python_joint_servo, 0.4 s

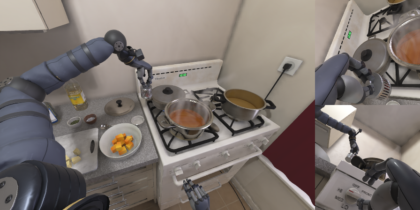R joints 21 16 -86 54 34 83 0, 382 48 821, 50 86 1, 1 -2 100, 35, tips 15 22 125, 23 72 125, 6 72 125, -10 40 66, -21 39 60. L joints 108 74 -87 103 88 -74 19, 533 371 1194, 0 -1 -100, -98 20 0, 6, tips 14 -40 124, 24 -59 125, 6 -63 125, -10 -43 56, -22 -42 51. Torso joints 749. Base. Head 32 38. Camera 124 46 1474, 67 42 -61, 53 -85 0
right.servo_j([0.366, 0.285, -1.496, 0.941, 0.599, 1.457, 0.003])
right.gripper.move(0.035)
right.move_thumb(0.015, 0.022, 0.125)
right.move_index(0.023, 0.072, 0.125)
right.move_middle(0.006, 0.072, 0.125)
right.move_ring(-0.010, 0.040, 0.066)
right.move_little(-0.021, 0.039, 0.060)
left.servo_j([1.891, 1.299, -1.516, 1.798, 1.542, -1.289, 0.329])
left.gripper.move(0.006)
left.move_thumb(0.014, -0.040, 0.124)
left.move_index(0.024, -0.059, 0.125)
left.move_middle(0.006, -0.063, 0.125)
left.move_ring(-0.010, -0.043, 0.056)
left.move_little(-0.022, -0.042, 0.051)
torso.move(0.749)
base.move(0.000, 0.000, 0.000)
head.move(0.558, 0.662)

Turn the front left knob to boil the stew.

right.servo_j([0.366, 0.286, -1.496, 0.942, 0.599, 1.457, 0.003])
right.move_thumb(0.016, 0.022, 0.125)
right.move_ring(-0.010, 0.041, 0.066)
left.servo_j([1.892, 1.299, -1.515, 1.798, 1.542, -1.290, 0.330])
left.gripper.move(0.000)
left.move_thumb(0.017, -0.060, 0.115)
left.move_index(0.022, -0.051, 0.122)
left.move_middle(0.006, -0.052, 0.120)
left.move_little(-0.021, -0.041, 0.051)
